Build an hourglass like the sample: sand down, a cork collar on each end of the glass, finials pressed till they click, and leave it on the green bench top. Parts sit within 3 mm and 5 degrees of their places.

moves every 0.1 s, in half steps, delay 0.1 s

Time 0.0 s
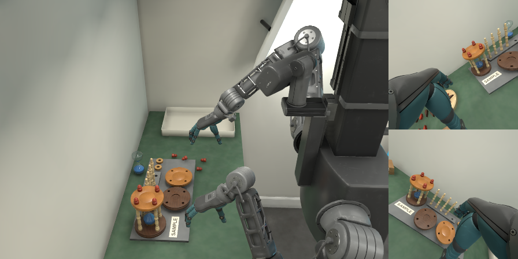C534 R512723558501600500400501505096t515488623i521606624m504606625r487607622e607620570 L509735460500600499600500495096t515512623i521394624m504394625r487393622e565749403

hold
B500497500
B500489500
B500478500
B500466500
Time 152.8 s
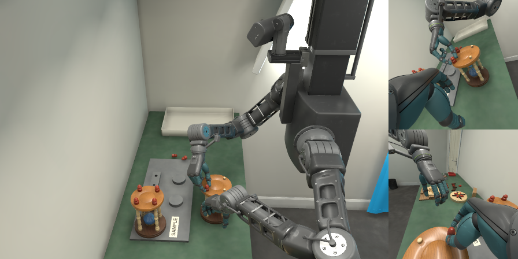C534 R511751518536591477444501417011t515528624i515565625m507543565r490542559e561740613 L520752478500600500553500415066t515493624i521413626m504412625r488412622e585685388

R505496496517500528500m500500506r500499505
R504496497515500527500m500501505r500499504
R504496497513500521500r500499503
R503498499510500515500m500500502
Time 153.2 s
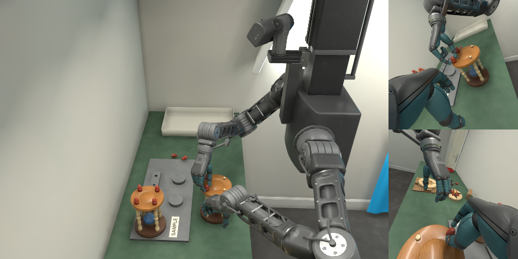C534 R512750518515598490444500417011t515528624i515566625m507543573r490540565e559739614 L520752478500600500553500415066t515493624i521413626m504412625r488412622e585685388

Rm499500502
R500500500
hold
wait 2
R497500501t499505500i500495500
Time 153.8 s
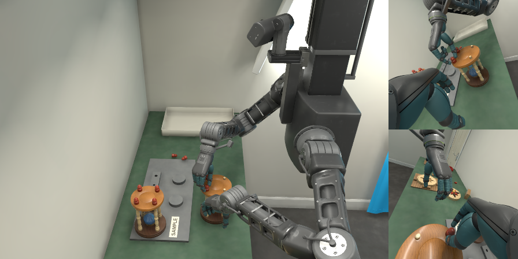C534 R511750518512599492444500417011t515528624i515566625m506543574r490540566e558738614 L520752478500600500553500415066t515493624i521413626m504412625r488412622e585685388

hold
R500500500t500505500i501495500
Rt500499500i500496500
Rt502513496i502486495m500500498r500501499
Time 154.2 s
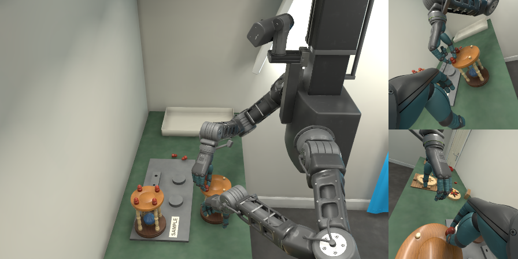C534 R511750518512599492444500417006t515531625i516562626m506543574r490540566e558738614 L520752478500600500553500415066t515493624i521413626m504412625r488412622e585685388

Rt503528489i504473488m500500497r500500497
Rt505539481i507466481
Rm500500497r500500497
Rt507537481i504466480m501500497r500500497
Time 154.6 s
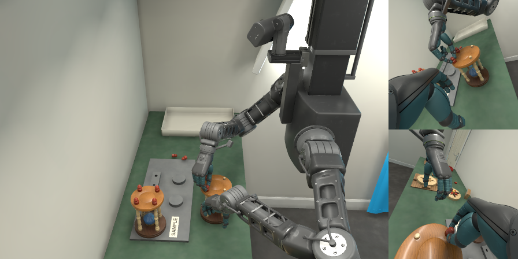C534 R511750518512599492444500417003t512533624i518559625m506543572r490540563e558738614 L520752478500600500553500415066t515493624i521413626m504412625r488412622e585685388

Rm501500497r500500497
Rt510537482m500500497r500500497
hold
Rt510537481i506466481m500500497r500501497
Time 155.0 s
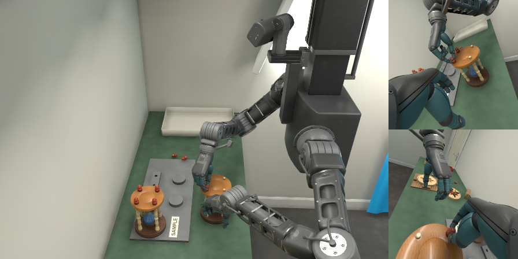C534 R511750518512599492444500417003t512534624i517559625m506543568r490540560e558738614 L520752478500600500553500415066t515493624i521413626m504412625r488412622e585685388

hold
R500504500t510537481m500500497
R500510500m500500497r500501499
R501514503
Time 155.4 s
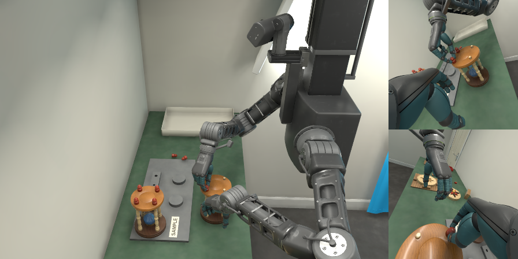C534 R511750518512599492444500417003t513533624i517559625m507544565r490541557e558738614 L520752478500600500553500415066t515493624i521413626m504412625r488412622e585685388

R503518504
R505522503t510537481m500502499r499501499
R505526503
R505528503503500499500t506536482i506465480
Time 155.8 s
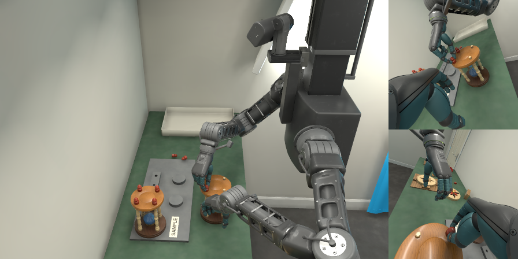C534 R511751518511599491444499417003t513534624i517560625m507545563r490542556e559739615 L520752478500600500553500415066t515493624i521413626m504412625r488412622e585685388

R504532505
hold
R507532504
hold
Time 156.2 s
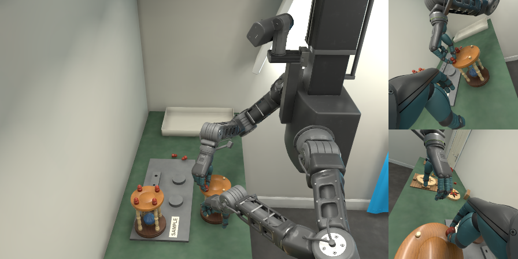C534 R511751518510599492444499417004t513533624i517559625m507545562r489543556e559739615 L520752478500600500553500415066t515493624i521413626m504412625r488412622e585685388

hold
R505522503
R503514502t505529488i504473487
R503506499t502510497i501490497
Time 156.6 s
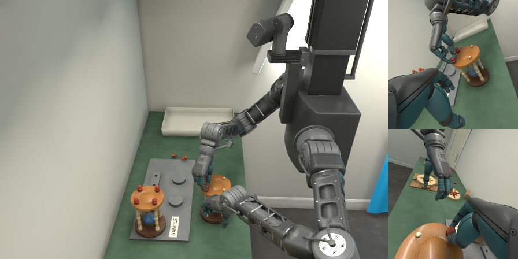C534 R511751518511599492444499417004t513533624i517559625m507545562r489543556e559739615 L520752478500600500553500415066t515493624i521413626m504412625r488412622e585685388

R501498498t500499500i500501500
Rt500497500i500503500
R498500499t500496500i500505500
Rt502492500i499509500m500499505r500498504
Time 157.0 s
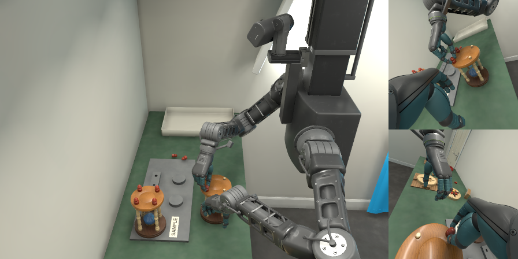C534 R511750518512599493444501417009t512530624i517562625m507545562r489543556e558738614 L520752478500600500553500415066t515493624i521413626m504412625r488412622e585685388

R499494502m500499506r501498506
R497476505t502495500i499505500m500500506r501498507
R490460510502504501500t501499500m500500506r500499506
R474476531509520500500m500499505r500500504
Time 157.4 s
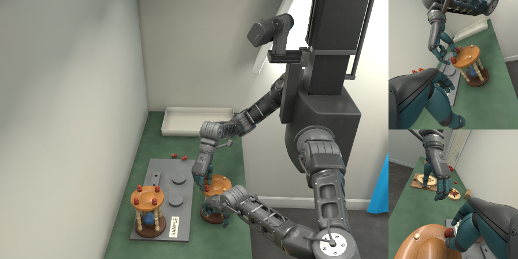C534 R510747519511599493444501417019t514523624i516570625m507545569r490540562e556737614 L520752478500600500553500415066t515493624i521413626m504412625r488412622e585685388

R458506554519538499500
R449530579526548499500r500500501
R447540592527552501500m500500502
R455538589527554501500
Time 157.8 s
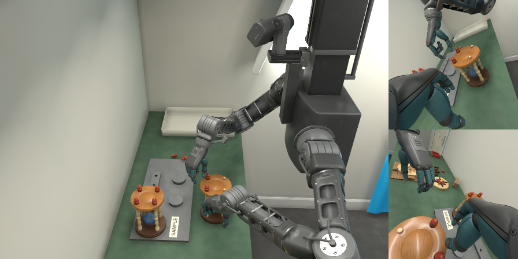C534 R503748530512599503426510434018t514523624i516570625m507543573r490540565e555735617 L520752478500600500553500415066t515493624i521413626m504412625r488412622e585685388

R467536584530554500500
R473536586530554500500
R476538592530554500500
R479540596530554500500
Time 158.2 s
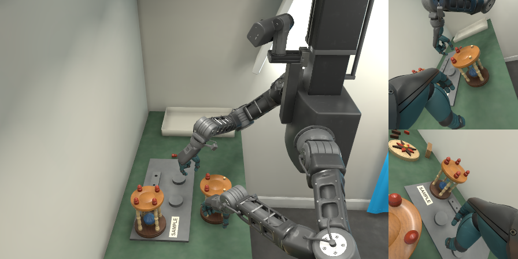C534 R494757553516597520405521477019t514523624i516570625m507544574r490540566e557734621 L520752478500600500553500415066t515493624i521413626m504412625r488412622e585685388

R478540597529554502500
R477542599530554500500
R477542599528554499500
R475540598528554499500
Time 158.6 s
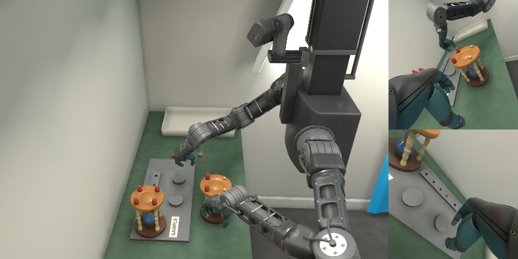C534 R490766575527591532405521522019t514523624i516570625m507544574r490540566e557734623 L520752478500600500553500415066t515493624i521413626m504412625r488412622e585685388

R476540596530554500500
R479536587527548501500e482486499
R481532574522540501500e461452524
R482530573521538500500e447430533
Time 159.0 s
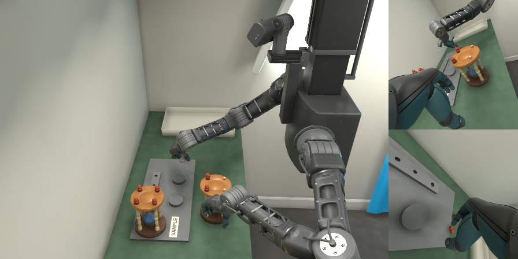C534 R486774595541584536421513560019t514523624i516570625m507544574r490540566e552729624 L520752478500600500553500415066t515493624i521413626m504412625r488412622e585685388

R480530581522542501500e450438516
R481534574520540502500e463460496
R489538549512526500500e478482486
R495534522504512500500e490498485
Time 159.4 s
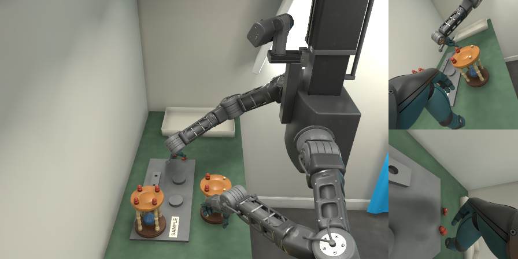C534 R482781612551578536442501581018t514523624i516570625m507544574r490540566e544720624 L520752478500600500553500415066t515493624i521413626m504412625r488412622e585685388

R499520506
hold
hold
hold
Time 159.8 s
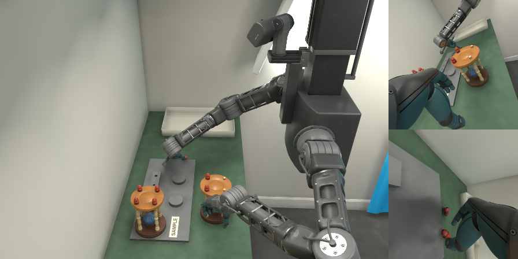C534 R482784613552578535444500583018t514523624i516570625m507544574r490540566e544720623 L520752478500600500553500415066t515493624i521413626m504412625r488412622e585685388

R500502500501500498500
R499508502505498496500
R499510502505498496500
R502510501503498495500
